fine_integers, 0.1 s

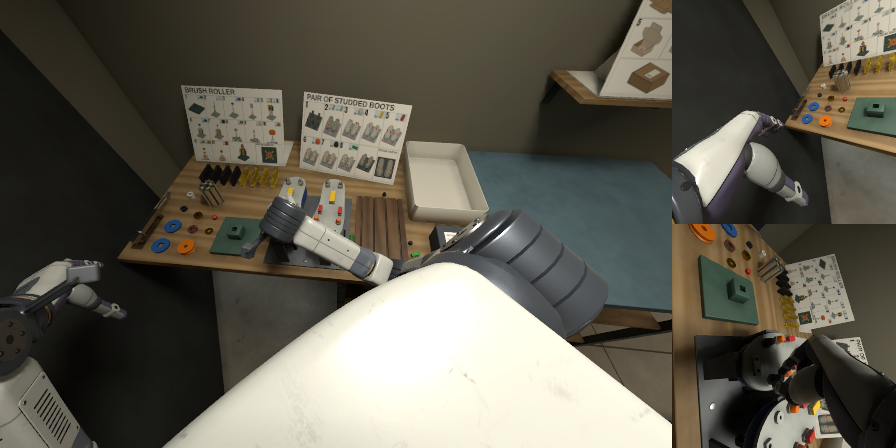R 484 -190 139, 3 -36 -93, 100 -1 4, 1, tips 17 36 124, 16 59 126, 6 45 63, -10 43 55, -22 42 51. L 497 198 253, 18 -9 -98, -98 -8 -18, 96, tips 15 12 123, 21 -106 124, 4 -106 125, -13 -107 122, -28 -104 102. Base. Head -40 54. Camera 106 -46 671, 45 -37 -81, -64 -77 0
48360,-18966,13901,20251,19925,-3355,96,1674,3627,12422,1597,5933,12568,646,4512,6272,-1041,4336,5542,-2198,4166,5052,49685,19750,25280,-22518,20861,-3066,9600,1510,1202,12308,2107,-10567,12423,400,-10621,12530,-1251,-10689,12154,-2811,-10438,10222,0,0,0,-6895,9479

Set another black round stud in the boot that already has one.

48280,-18964,14018,20265,19926,-3293,0,1782,4592,12120,1728,4995,12285,643,4521,6274,-1065,4370,5517,-2125,4080,5113,49667,19749,25294,-22516,20860,-3071,9600,1510,1202,12308,2107,-10566,12423,400,-10619,12530,-1251,-10691,12154,-2811,-10437,10222,-6,2,0,-6888,9479
